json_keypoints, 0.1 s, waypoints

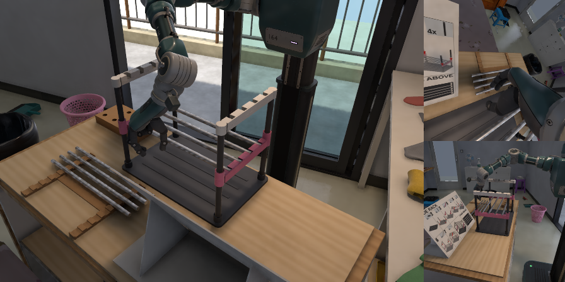R 642 -45 984, -12 10 -99, 69 -71 -15, 34, tips 15 22 124, 24 72 126, 6 71 125, -10 41 65, -21 39 59. Base. Camera 1137 529 1536, -65 -50 -58, -62 79 2
{"arm": {"points": [656.1, -56.3, 1102.0, 622.9, -25.4, 987.7, 660.2, -63.8, 979.3], "thumb": [14.7, 22.1, 124.2], "index": [23.5, 71.5, 125.5], "middle": [6.4, 71.0, 125.0], "ring": [-9.9, 40.5, 65.5], "little": [-21.4, 38.6, 59.4]}, "base": [0.0, 0.0, 0.000]}

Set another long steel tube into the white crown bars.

{"arm": {"points": [656.3, -57.6, 1102.1, 622.9, -26.6, 987.8, 660.1, -65.1, 979.3], "thumb": [14.8, 21.6, 124.2], "index": [23.6, 70.9, 125.5], "middle": [6.4, 71.1, 125.0], "ring": [-9.9, 40.6, 65.7], "little": [-21.1, 38.6, 59.4]}, "base": [15.9, -44.6, -0.002]}
